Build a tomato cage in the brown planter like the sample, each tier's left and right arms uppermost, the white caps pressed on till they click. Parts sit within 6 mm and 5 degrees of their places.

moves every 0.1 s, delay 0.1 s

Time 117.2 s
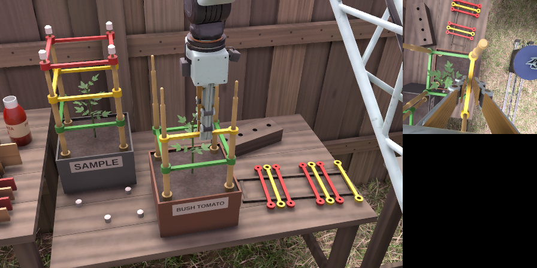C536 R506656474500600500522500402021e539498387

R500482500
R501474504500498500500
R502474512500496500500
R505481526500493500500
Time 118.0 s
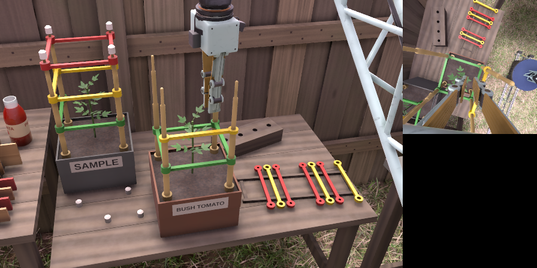C536 R514645493500600499544499410021e545504395

R531530531502482500500
R532539524502481500500
R532542519502481500500
R531544517501481500500
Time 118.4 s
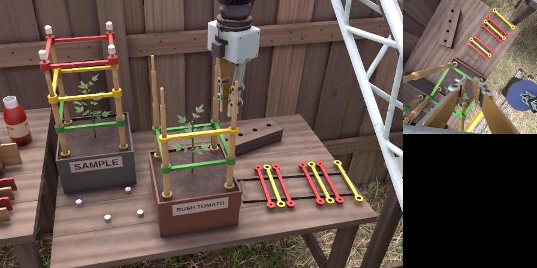C536 R526658502500600499564499423021e549512403

R530545516502481500500
R530546515502481500500
R528545513501481500500
R527545513501481500500
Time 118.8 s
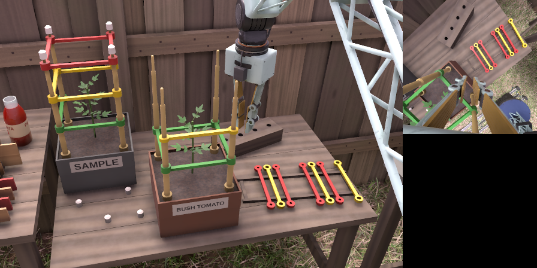C536 R540679509500600499585500447021e557526415

R527546512502482500500
R527546511502482500500
R528547511501481499500
R527547512501481499500
